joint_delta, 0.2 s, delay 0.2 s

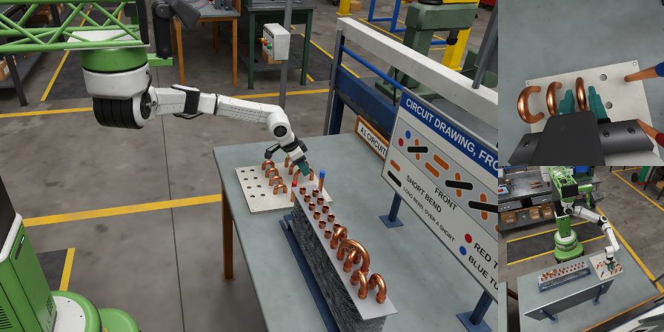R joints -69 69 98 72 -68 -47 -9, 913 240 54, 50 0 -87, 0 -100 0, 29. Torso joints 488. Base. Camera 425 -890 856, 20 81 -55, 97 -22 2

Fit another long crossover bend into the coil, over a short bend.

R501499500498500501502471 B500500500
